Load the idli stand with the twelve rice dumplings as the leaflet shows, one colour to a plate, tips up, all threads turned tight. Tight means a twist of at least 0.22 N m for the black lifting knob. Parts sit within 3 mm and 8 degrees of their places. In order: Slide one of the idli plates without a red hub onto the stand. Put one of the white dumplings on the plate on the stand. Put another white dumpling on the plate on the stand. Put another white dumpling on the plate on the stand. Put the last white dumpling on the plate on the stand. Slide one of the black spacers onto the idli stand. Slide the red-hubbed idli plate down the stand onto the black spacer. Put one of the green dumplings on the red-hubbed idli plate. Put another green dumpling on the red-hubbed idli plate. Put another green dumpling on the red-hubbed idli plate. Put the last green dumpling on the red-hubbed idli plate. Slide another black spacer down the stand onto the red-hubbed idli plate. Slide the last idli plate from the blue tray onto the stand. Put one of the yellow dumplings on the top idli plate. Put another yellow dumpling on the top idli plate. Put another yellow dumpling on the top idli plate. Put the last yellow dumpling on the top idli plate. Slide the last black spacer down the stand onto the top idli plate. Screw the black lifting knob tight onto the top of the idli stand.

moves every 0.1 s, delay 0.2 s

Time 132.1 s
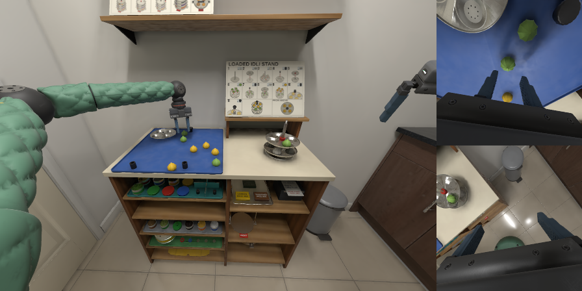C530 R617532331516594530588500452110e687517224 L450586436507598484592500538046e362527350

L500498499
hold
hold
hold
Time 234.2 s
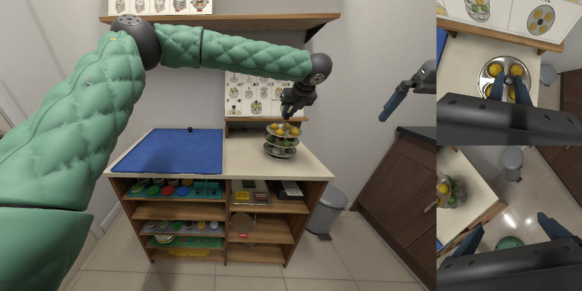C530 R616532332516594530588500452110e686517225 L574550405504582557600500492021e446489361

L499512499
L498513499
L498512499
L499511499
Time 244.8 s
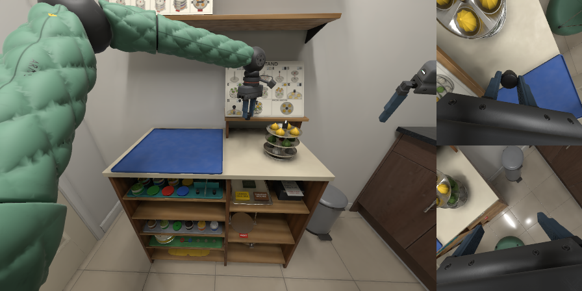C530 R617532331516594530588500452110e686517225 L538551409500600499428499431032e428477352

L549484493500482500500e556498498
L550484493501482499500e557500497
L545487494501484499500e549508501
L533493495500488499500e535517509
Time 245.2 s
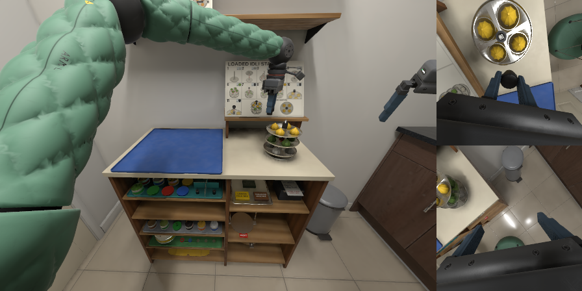C530 R616532331516594530588500452110e686517225 L561545406499600500450499413032e450473350

L519500497500492500500e524517510
L507502499e516511506
hold
L499498498500500499500
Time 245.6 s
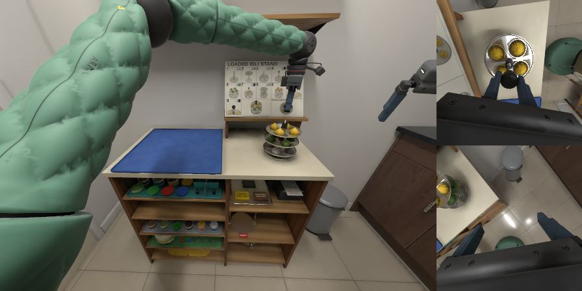C530 R616532332516594530588500452110e686516225 L574543404499600500465500406032e459477351

hold
hold
L499502500500497500500
L498505500500494500500
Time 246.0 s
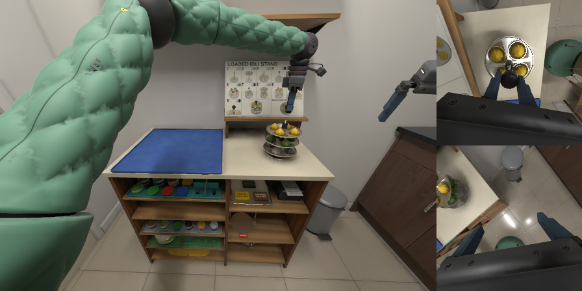C530 R616532331516594530588500452110e686517225 L575543404500600500465500406032e459477351

L498506499500493500500
L498507498500492500500
L499507499500492500500
L499507499501492500500
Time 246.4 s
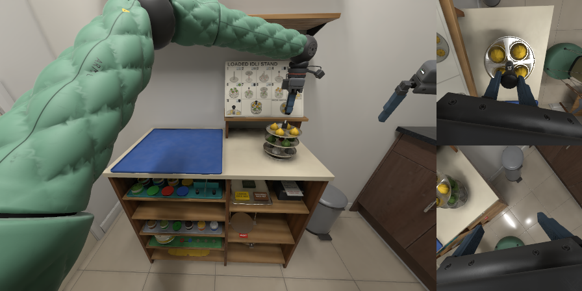C530 R616532331516594530588500452110e686517225 L575546404500600500474500404032e459477351

L499507499501492500500
L499506499500493500500
L499506499500496499500e509506502
L498507499500498499500
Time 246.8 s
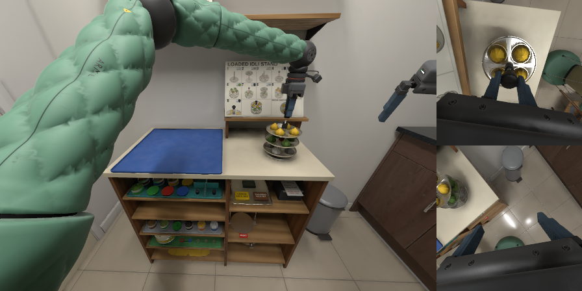C530 R616532331516594530588500452110e686517225 L575550404500600500486500401032e460477351

L498507499500499500500
L499507499
L499504499
hold
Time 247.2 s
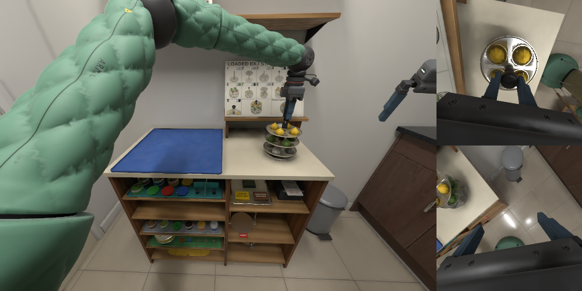C530 R616531331516594530588500452110e686516225 L574553404500600500489500401032e460477351

hold
L500501499500523500500e503515511
L500501499500546500500
L499501499500555500500e498527519
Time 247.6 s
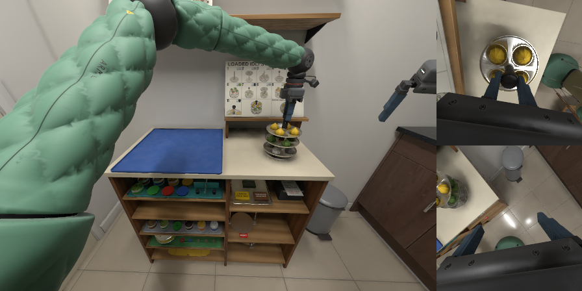C530 R616532332516594530588500452110e686516225 L574554404500600500485500401032e459479353

L499501499500555499500e499526517
L500501499500556499500
L500501499500555500500e501527516
L499501499499555500500e502524514
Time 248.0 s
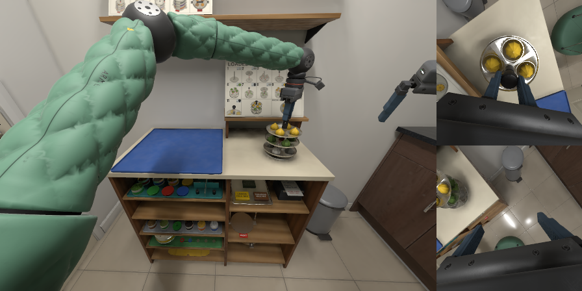C530 R616532332516594530588500452110e686517225 L575554404500600500418500443032e456487359

L499501499499555500500
L500501499500556500500e503526513
L500501499500556500500e504524511
L499501499500555500500e505523511
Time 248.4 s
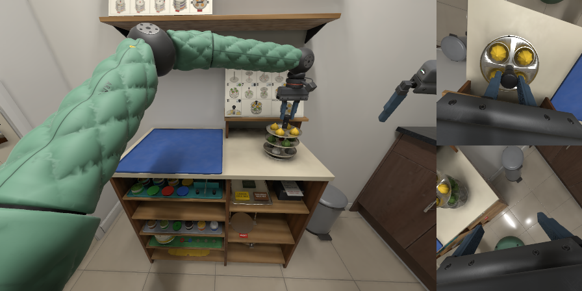C530 R616532331516594530588500452110e686517225 L575554404500600500402500521032e454495364

L499501499500555500500
L499501499500555500500e506522510
L500501499500555500500
L500501499500555500500e507520508
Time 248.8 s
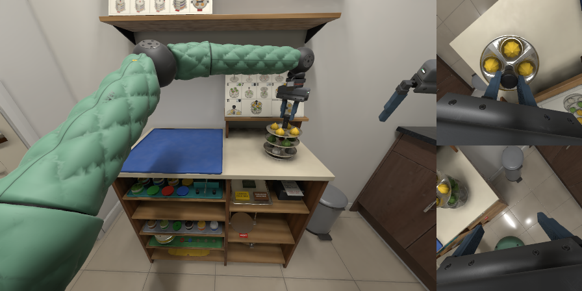C530 R616531331516594530588500452110e686517225 L575554404500600500450500586032e453502367

L500501499500555500500
L500501499500555500500e507519507
L499501499500556500500
L499501499500555499500e506518506
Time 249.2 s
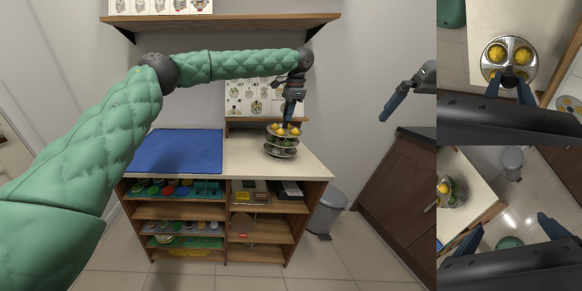C530 R616532331516594530588500452110e686517225 L575554404500600500530500595032e453509370

L500500499500556499500
L500500499500555500500e508517505
L500500498500554500500
L499500498500555499500e506516505
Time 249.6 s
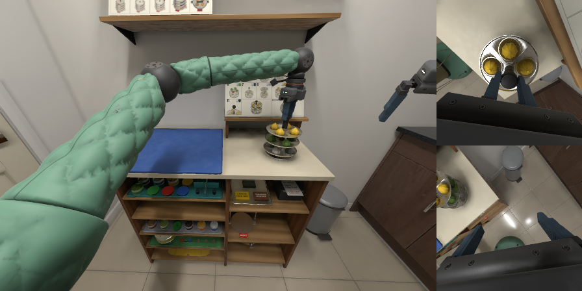C530 R616532331516594530588500452110e686517225 L575554404500600500591501542032e453514372

L499500499500556499500
L500500499500556500500e507515503
L500500499500552500500
L499500498500532499500
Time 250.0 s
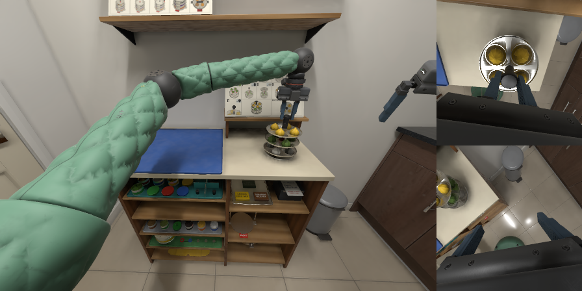C530 R616532331516594530588500452110e686517225 L575554404500600500592500462032e453519373

hold
L499500499500502500500
hold
hold
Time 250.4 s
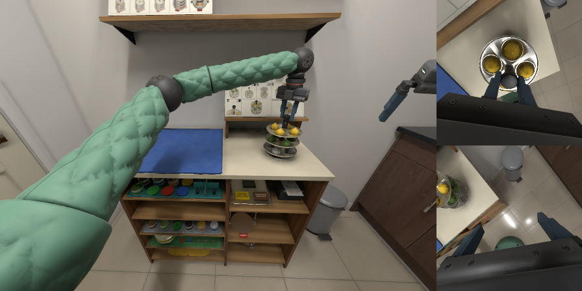C530 R616532331516594530588500452110e686517225 L575554404500600500572500430032e453521374

L499499499
L499498499500500500510
L499498499500500500509
hold
hold
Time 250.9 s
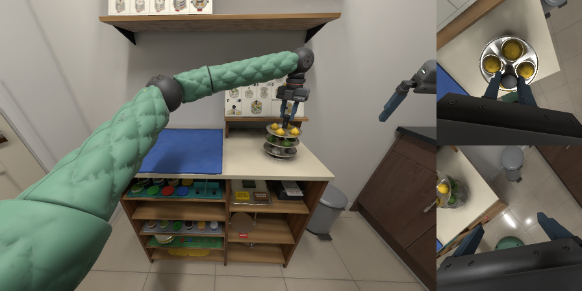C530 R616532331516594530588500452110e686517225 L575554404500600500572500430042e453521374

L498498499500497500500
L498498499500477500500e505496498
L498498499500456500500
L499498499500447500500e506494497
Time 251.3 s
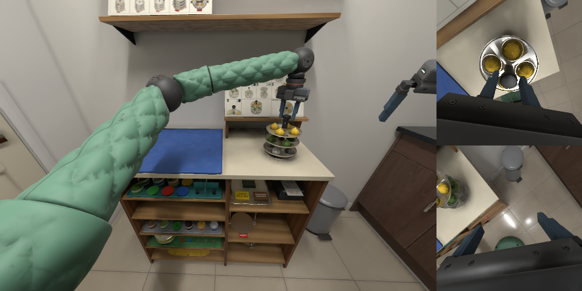C530 R616532331516594530588500452110e686517225 L574554404500600500581500441041e453520374

L499499499500444499500
L499498499500445500500e505493497
L499498499500445500500
L499498499500444500500e506491496
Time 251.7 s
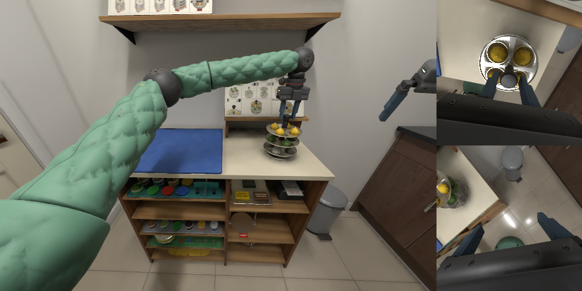C530 R616531331516594530588500452110e686516225 L574554404500600500598500518041e452515372

L498499499500444500500
L498498499500444500500e506491496
L499499499500444500500
L499497499500444500500e507488494
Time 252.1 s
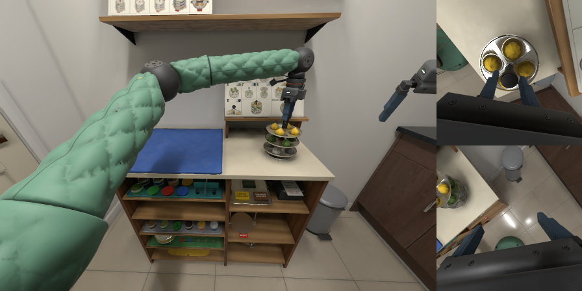C530 R616532331516594530588500452110e686517225 L574554404500600500553500585041e452510371

L499498499500445499500
L499498499500446499500e507491495
L498499500500445500500
L498498499500444500500e510488494
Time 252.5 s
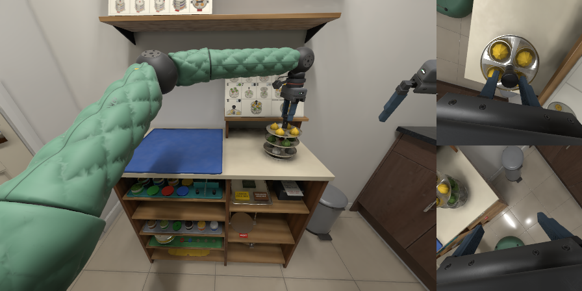C530 R616531331516594530588500452110e686517225 L575554404500600500472500596041e452504368

L499498499500446500500
L499498499500446500500e510489494
L499499499500445499500e510488493
L498498499500445499500
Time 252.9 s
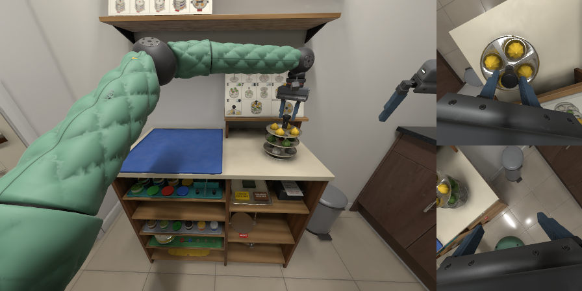C530 R616532331516594530588500452110e686517225 L575554404500600500410500543041e453497364

L498498499500445500500e512488492
L499498499500446500500
L499497499500445500500e514487490
L498498499500446500500e514487489
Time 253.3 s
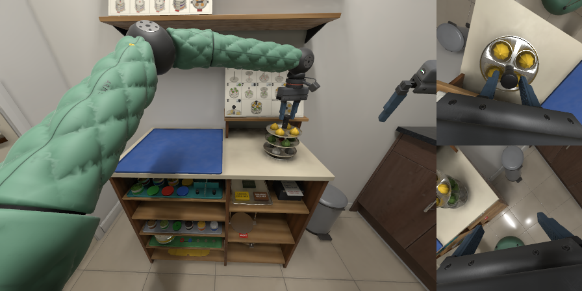C530 R616532331516594530588500452110e686517225 L575554404500600500412500452041e455489360

L499498500500446499500e515486488
L499498499500445499500
L499498499500448500500e516488489
L498499499500467500500
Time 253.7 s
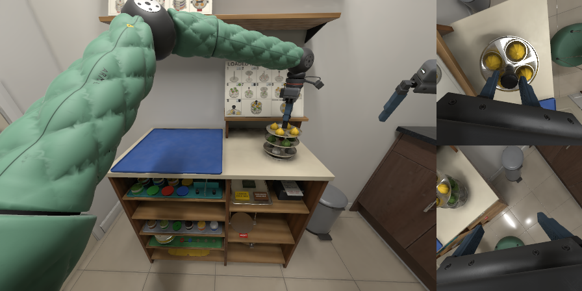C530 R616532331516594530588500452110e686516225 L575554404500600500465500406041e458480354

L498498499500489500500
hold
L499498500501500500460
hold
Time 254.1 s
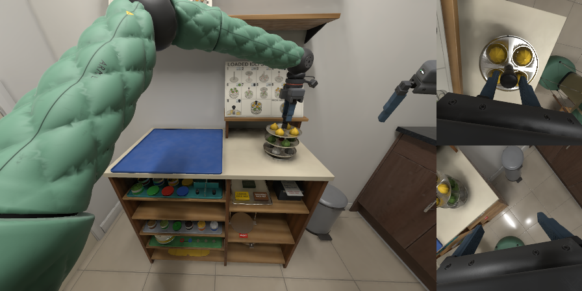C530 R616532332516594530588500452110e686517225 L574554404500600500494500400041e460478352

hold
hold
hold
hold
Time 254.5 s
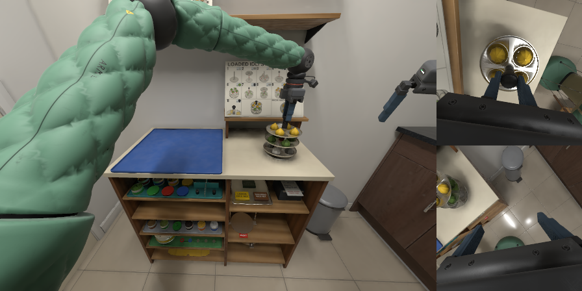C530 R616532331516594530588500452110e686517225 L574554404500600500494500400032e460477351

L499499499500502500500
L499500499500508500500
L499502499500517500500
L499502499500533500500e502520513
L499502499500547500500
L499502499499553500500e499526517
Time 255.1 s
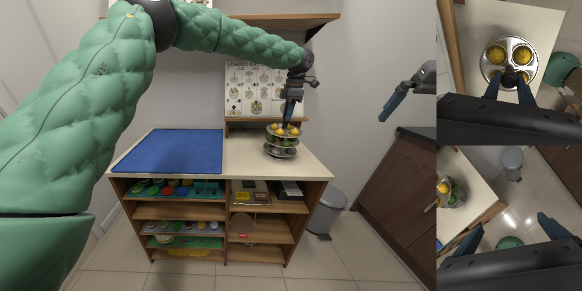C530 R616532332516594530588500452110e686517225 L574554404500600500475500403032e459481354

L499502499499555500500
L499502499500555500500e500526516
L499502499499555500500
L499502499499554500500e503525514
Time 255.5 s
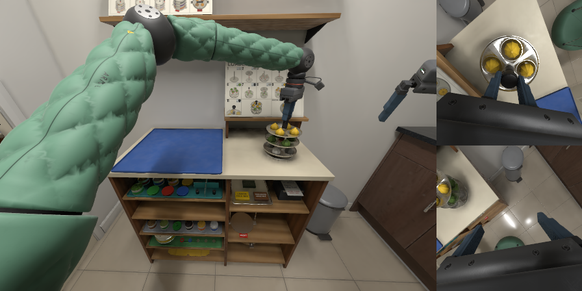C530 R616532332516594530588500452110e686517225 L575554404500600501414500449032e455488360

L499502499499555500500
L499502499500555500500e504524512
L499502499500555500500
L499502499500554500500e505522511
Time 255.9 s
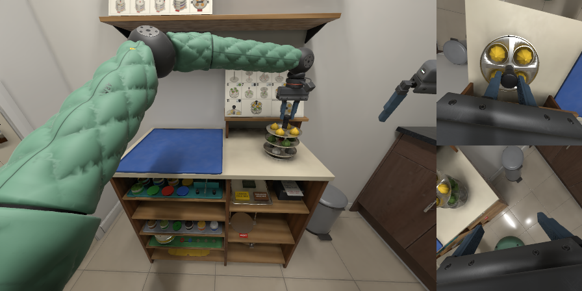C530 R616532332516594530588500452110e686517225 L575554404500600500404500528032e453496364

L499501499500555500500
L499501499500555500500e506521509
L499501499500554500500
L499501499500553500500e507519507
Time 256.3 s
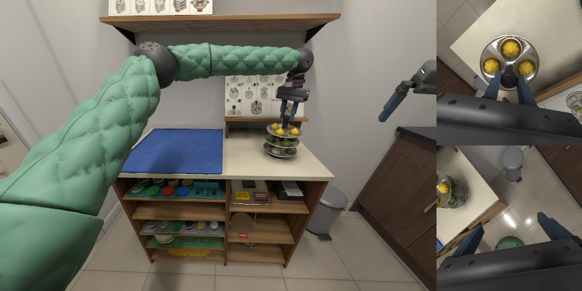C530 R616532331516594530588500452110e686517225 L574554404500600500455500589032e452504368

L499501499500554500500
L499501499501555500500e507519507
L499501499501556500500
L499501499500554500500e507516505
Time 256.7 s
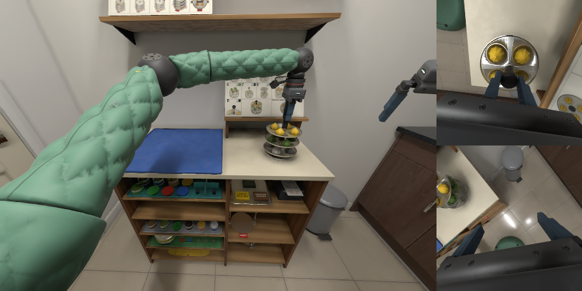C530 R616532331516594530588500452110e686517225 L574554404500600500533500594032e452510370

L499501499500554500500
L499501499500554499500e507516505
L499501499500554499500
L499501499500555500500e508518505
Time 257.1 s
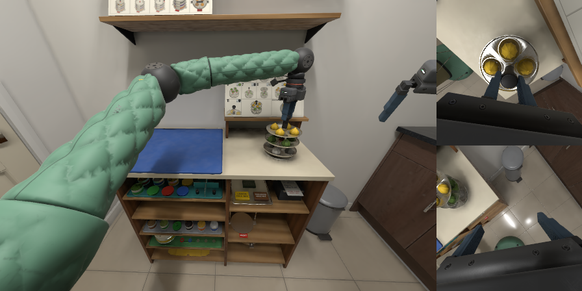C530 R616532331516594530588500452110e686517225 L574554404500600500595500532032e453515372

L499501499500554499500e506514504
L499501498500554499500
L499501499500551500500
L499501499500533500500e507511502
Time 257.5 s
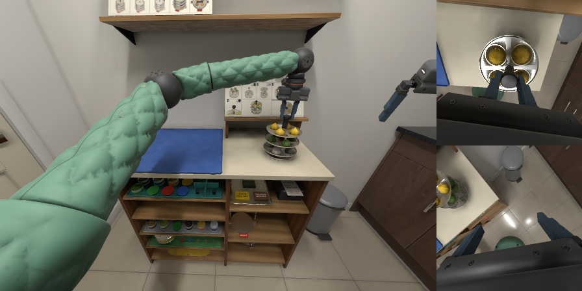C530 R616532331516594530588500452110e686517225 L574554404500600500593500462032e453519374

hold
L499501499500502500500
hold
hold
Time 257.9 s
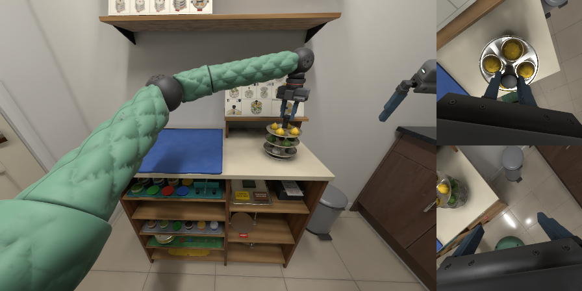C530 R616531331516594530588500452110e686517225 L575554404500600500572500430032e453520374

L499500499
L499499499500500500510
L499498499500500500509
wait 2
L498499499500497499500
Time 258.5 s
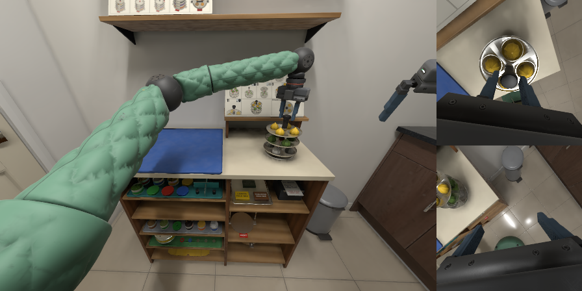C530 R616531331516594530588500452110e686517225 L575554404500600500571500430041e453520374

L498499499500477499500
L499499499500456500500e506496498
L499498499500446500500
L499497499500445500500e506493497
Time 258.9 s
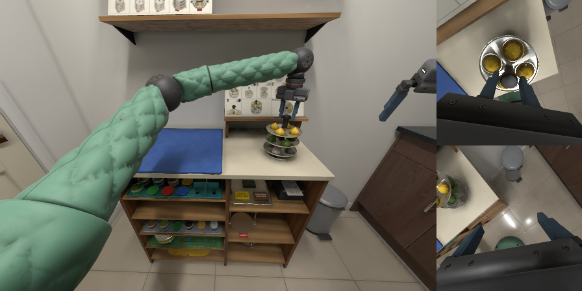C530 R616531331516594530588500452110e686516225 L574554404500600500586500449041e453519373

L498498499500444500500
L499498499500445500500e506493497
L499499499500445500500e506491496
L499498499500445500500
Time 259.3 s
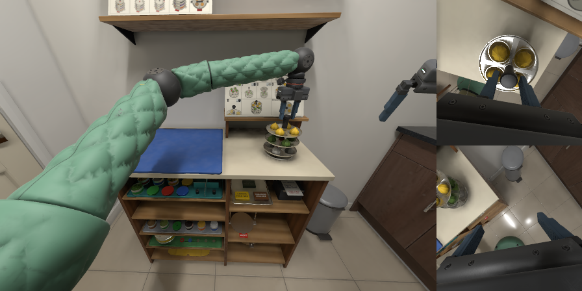C530 R616531331516594530588500452110e686516225 L574554404500600500596500529041e452515372

L499498499500446499500e506492496
L499499499500444499500
L498498499500444500500e507491496
L498498499500446500500e508489495
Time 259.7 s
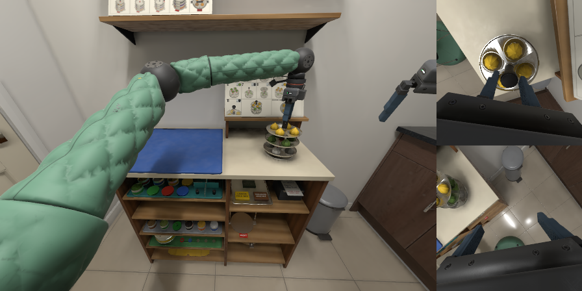C530 R616531331516594530588500452110e686517225 L575554404500600500543500590041e452509370

L498498499500446500500
L499498499500444500500e509491495
L499499500500446499500e509488494
L499498500500446499500
